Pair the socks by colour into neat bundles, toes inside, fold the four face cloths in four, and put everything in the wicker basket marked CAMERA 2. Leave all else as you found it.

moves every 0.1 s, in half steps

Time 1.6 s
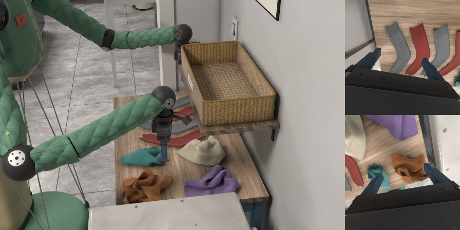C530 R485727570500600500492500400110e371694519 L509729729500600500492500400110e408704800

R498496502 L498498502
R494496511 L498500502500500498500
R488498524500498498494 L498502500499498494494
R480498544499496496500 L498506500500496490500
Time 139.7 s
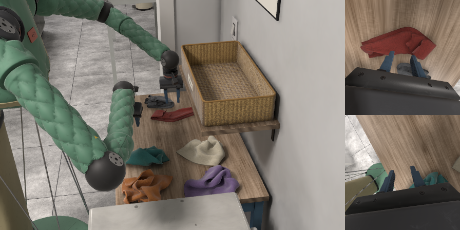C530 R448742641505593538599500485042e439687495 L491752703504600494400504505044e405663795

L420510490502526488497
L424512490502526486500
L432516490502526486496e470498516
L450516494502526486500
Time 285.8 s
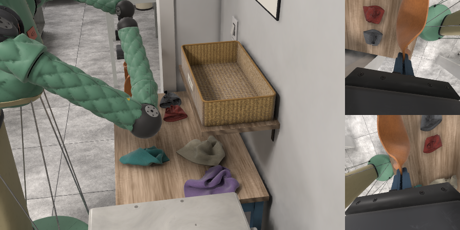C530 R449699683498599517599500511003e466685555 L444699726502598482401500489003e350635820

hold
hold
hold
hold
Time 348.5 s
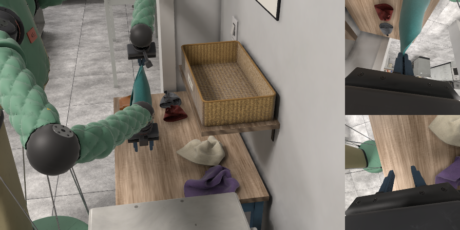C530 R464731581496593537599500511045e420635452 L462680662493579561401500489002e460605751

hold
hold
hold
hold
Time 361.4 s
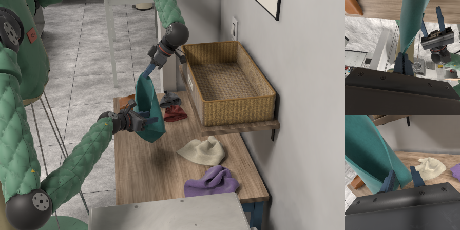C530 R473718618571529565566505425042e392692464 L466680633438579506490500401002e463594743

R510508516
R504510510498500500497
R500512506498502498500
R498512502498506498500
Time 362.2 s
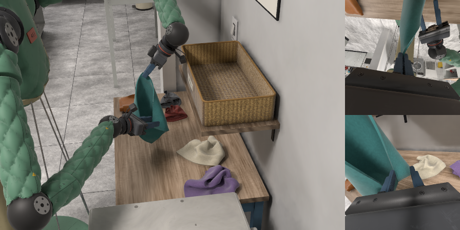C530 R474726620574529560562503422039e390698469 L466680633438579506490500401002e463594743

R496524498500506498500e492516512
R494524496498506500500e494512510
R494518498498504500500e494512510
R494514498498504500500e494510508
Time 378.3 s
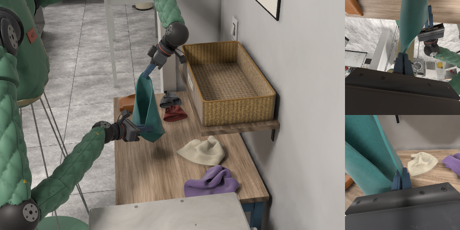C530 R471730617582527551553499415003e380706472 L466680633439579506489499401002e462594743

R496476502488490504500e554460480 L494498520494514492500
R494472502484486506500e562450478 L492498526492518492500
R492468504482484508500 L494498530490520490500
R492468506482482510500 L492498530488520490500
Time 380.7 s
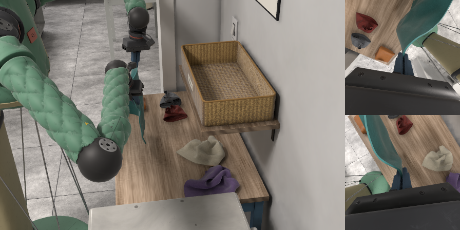C530 R457707629523586545596485478003e442663479 L453689675485599500414487451002e427599791

R476490528482484508500 L474516542490520488500
R474492530482484510500 L470518542490520490500
R474492532484484510500 L470520542490520490500e436520546
R472492532484484508500 L470520542490520490500e434520542
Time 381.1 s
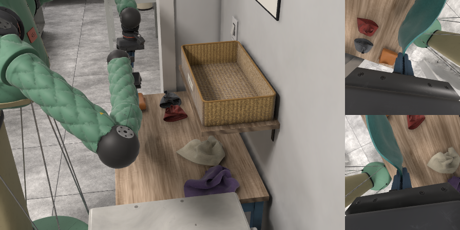C530 R452706635513593536599490491003e453662490 L447694684493600494407491465002e413603801

R472492532484484508500 L468520542490522490500e426520546
R472494534482484508500 L468522544490520490500e422524542
R470496534482482510500 L466522544490520488500e416524540
R470496534484484510500 L468520542492520490500
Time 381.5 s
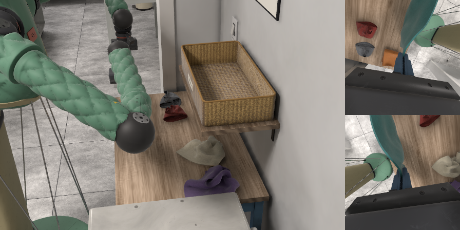C530 R446705643504597524600495504003e463661506 L441699693499599487402496480002e395608811

R476496526488488508500 L472518534492516492500
R482498516490490504500 L480512522494510494500
R490498506 L488504508498506496500
hold
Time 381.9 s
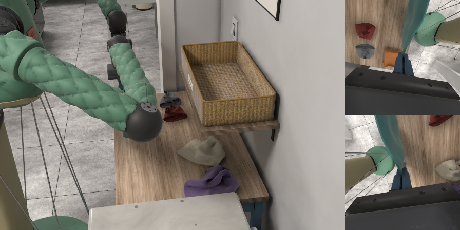C530 R442705647499599517599500511003e468661515 L437702699502598482401500488002e382611816

L498498496
hold
R498496500
hold
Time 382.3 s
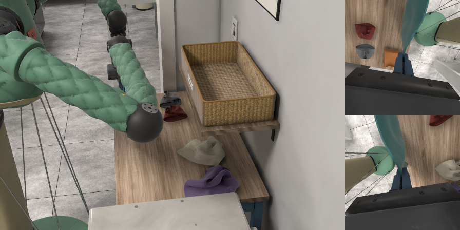C530 R442705647498598517599500511003e468661515 L437702699502598483401500489002e382611816

hold
hold
hold
hold
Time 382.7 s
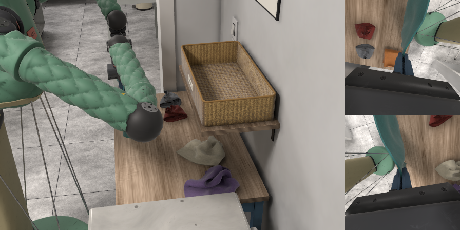C530 R442705647499599517599500511003e468661515 L436702699502598483401500488002e382611816

hold
R498498496 L500498496
R498498494 L500496494
L500496494
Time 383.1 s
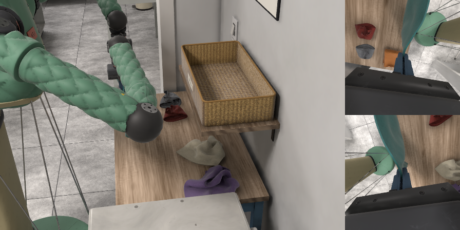C530 R442705647499599517599500511003e468661515 L437702699502598483401500489002e383611816

hold
hold
hold
hold
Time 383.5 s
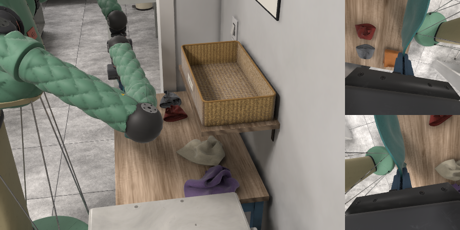C530 R442705647499599517599500511003e468661515 L437702699502598483401500489002e383611816

hold
hold
hold
hold
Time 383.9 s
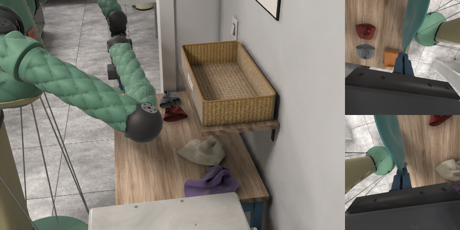C530 R442705647499599517599500511003e468661515 L437702699502598483401500489002e383611816

hold
hold
hold
hold
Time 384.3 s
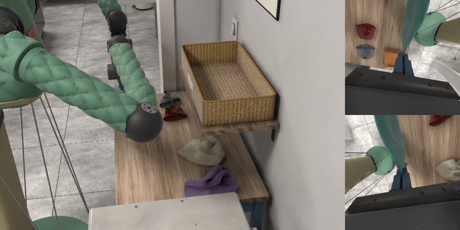C530 R442705647499599517599500511003e468661515 L437702699502598483401500489002e383611816

hold
hold
hold
hold
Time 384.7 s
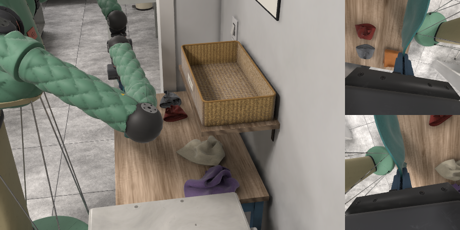C530 R442705647499599517599500511003e468661515 L437702699502598483401500488002e383611816

R492506496 L492502496
R488516494498500500500 L488506496502502500500
R486526494496500500500 L486510496506502500500
R486532494494498500500 L486514496506500500500
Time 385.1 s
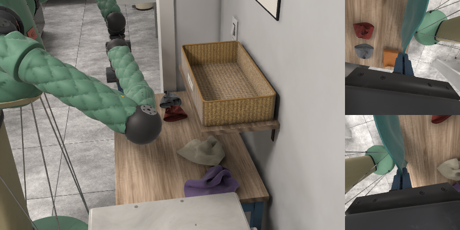C530 R440709646499599515599500511003e467662515 L435704698502599485401500489002e384611816

R488536494494498500500 L488518496506500500500
R494532496494500500500 L492520498506500500500
R498528496494500500500 L498518498506500500500
R502528498 L502520498
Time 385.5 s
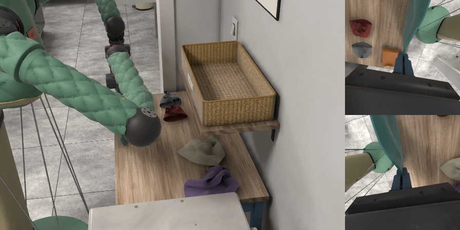C530 R440717646498599511599500511003e467666517 L434709698502599489401500489002e388613814

R512524500 L512520498502500500500e530500486
R522522500 L522522500e528500488
R528522500 L530522502
R530524500e500498502 L530524502500502502500
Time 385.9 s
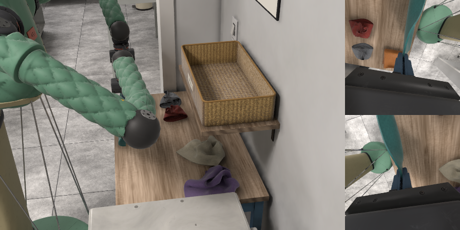C530 R445722646498599511599500511003e466667516 L439714699501599489401500489002e392614812

R530524502500500502500 L532524502
R532528502 L532526500500500502500
R532530502500500504500 L532528502500500502500
R530528500500500504500 L532528502500500504500
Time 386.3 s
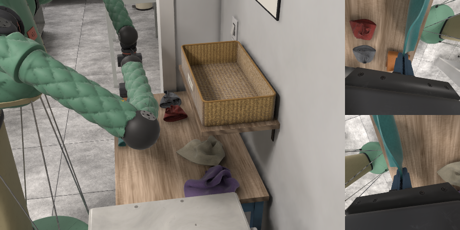C530 R452729647496599510599503511003e465668516 L447721700499599489401497489002e397615810

R532528500500500504500 L534530502
R532530502 L534532502500500502500
R534532502500500502500 L534532502500500502500
R534534502500500504500 L534532502500500504500e538508480
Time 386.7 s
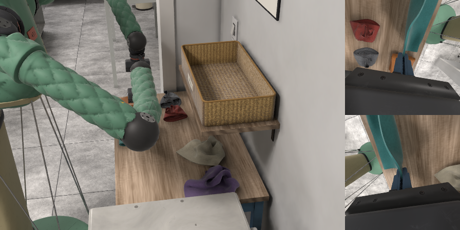C530 R460736648494599510599505511003e465669517 L455728700496599489401495489002e403618807

R534532502 L534532502e538510478
R534532502500498502500 L534532500500500502500e538510478
R532530502500500502500 L534528502500500502500
R532528502500500502500 L534528502
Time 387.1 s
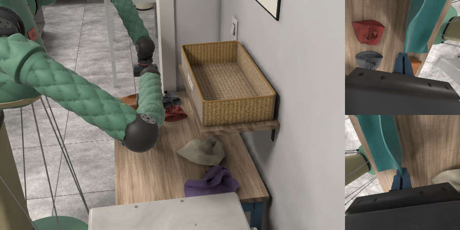C530 R467743649491599510599508511003e465671518 L462735701494599489401493489002e409619804

R532526502 L532528502
R530526502500500502500 L530526502500500502500
R524520500 L526518500
R518512500e504498512 L518512500
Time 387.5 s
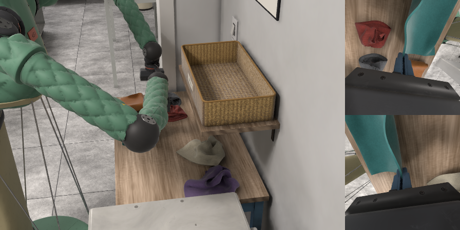C530 R474749649490599509599509511003e464673520 L469741702493599488401491489002e414622801

R508504498
L500498498
R498498498
hold
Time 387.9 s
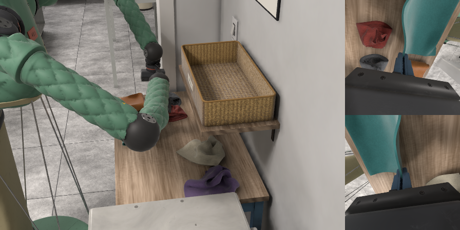C530 R474749649491599510599508511003e465672520 L470741702493599489401492489002e415622800

hold
L498498498
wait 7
R502498500500500498500 L504498498500502498500
R510498500500500496500 L508498498500502496500
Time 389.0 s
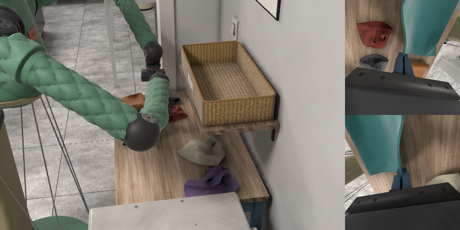C530 R475749650491599510599508511003e465672521 L470741702493599488401492489002e415622800

R518498500500500494500 L514498500500500494500
R522498500502500492500 L520498502502500490500
R522498500502500490500 L522498502502500488500
R524498500502500488500 L522498500502500488500
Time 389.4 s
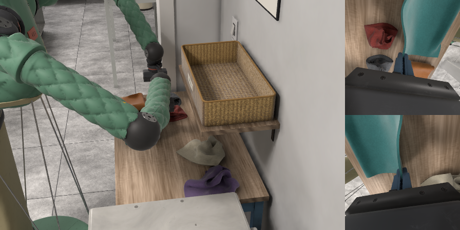C530 R479749650497599510599502511003e465672521 L474742703500599489401498489002e415623800

R526498502502500488500 L522498500502500490500
R526500502500500490500 L522498500502500490500
R526500502500498490500 L522498500502500488500
R524498500502498488500 L522498502500500488500
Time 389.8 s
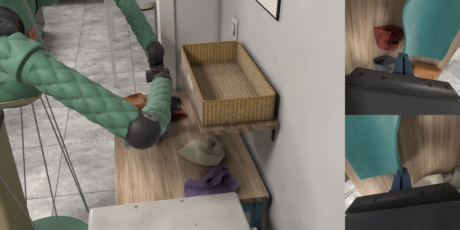C530 R485750651504599511599495511003e466671522 L479742703507599490401506489002e415623800

R518496500502500490500 L518498500500500490500e512500492
R512498498502500492500 L512498500e514502490
R506498500500500496500 L504496498502502496500e512500492
Le508504494
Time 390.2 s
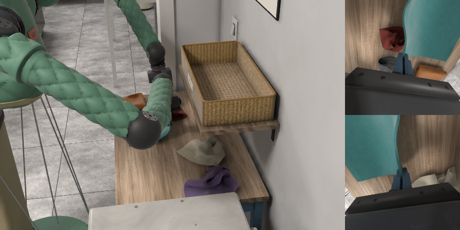C530 R489750651509599511599490511003e466671522 L482742703511599490401510489002e416623799

hold
hold
hold
hold
